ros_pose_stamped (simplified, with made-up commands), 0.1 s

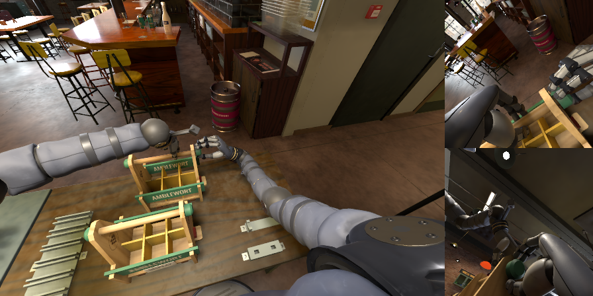R 579 -109 241, 14 99 0, 4 0 100, 39, tips 15 20 125, 24 74 126, 7 74 126, -10 41 66, -22 39 59. L 595 -17 247, 0 0 -100, -99 14 0, 12, tips 15 -30 124, 25 -57 126, 5 -57 125, -10 -40 60, -21 -40 54. Base. Camera 126 -30 721, 65 -26 -72, -37 -93 0
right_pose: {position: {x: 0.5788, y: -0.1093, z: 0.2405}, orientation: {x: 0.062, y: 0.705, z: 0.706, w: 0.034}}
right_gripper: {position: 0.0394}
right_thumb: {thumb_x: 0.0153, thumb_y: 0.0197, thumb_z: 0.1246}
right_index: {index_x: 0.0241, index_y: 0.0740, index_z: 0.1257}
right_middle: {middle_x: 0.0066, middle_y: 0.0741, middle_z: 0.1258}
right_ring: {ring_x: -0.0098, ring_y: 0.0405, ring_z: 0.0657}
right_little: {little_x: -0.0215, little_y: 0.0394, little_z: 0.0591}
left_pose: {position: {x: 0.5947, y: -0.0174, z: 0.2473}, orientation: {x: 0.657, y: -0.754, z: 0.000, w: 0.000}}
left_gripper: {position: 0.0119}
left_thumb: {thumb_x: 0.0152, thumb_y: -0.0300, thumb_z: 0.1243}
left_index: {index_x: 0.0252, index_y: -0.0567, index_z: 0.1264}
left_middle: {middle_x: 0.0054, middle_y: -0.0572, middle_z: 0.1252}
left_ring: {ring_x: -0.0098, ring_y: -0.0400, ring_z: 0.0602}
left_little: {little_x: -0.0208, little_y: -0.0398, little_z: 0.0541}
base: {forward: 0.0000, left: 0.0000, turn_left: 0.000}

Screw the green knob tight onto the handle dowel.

right_pose: {position: {x: 0.5787, y: -0.1092, z: 0.2407}, orientation: {x: 0.062, y: 0.705, z: 0.706, w: 0.034}}
right_gripper: {position: 0.0286}
right_thumb: {thumb_x: 0.0153, thumb_y: 0.0257, thumb_z: 0.1247}
right_index: {index_x: 0.0241, index_y: 0.0680, index_z: 0.1257}
right_middle: {middle_x: 0.0066, middle_y: 0.0681, middle_z: 0.1258}
right_little: {little_x: -0.0213, little_y: 0.0394, little_z: 0.0589}
left_pose: {position: {x: 0.5942, y: -0.0173, z: 0.2471}, orientation: {x: 0.656, y: -0.755, z: 0.000, w: 0.000}}
left_gripper: {position: 0.0005}
left_thumb: {thumb_x: 0.0174, thumb_y: -0.0575, thumb_z: 0.1142}
left_index: {index_x: 0.0209, index_y: -0.0405, index_z: 0.1200}
left_middle: {middle_x: 0.0051, middle_y: -0.0449, middle_z: 0.1191}
left_ring: {ring_x: -0.0099, ring_y: -0.0405, ring_z: 0.0587}
left_little: {little_x: -0.0208, little_y: -0.0396, little_z: 0.0527}
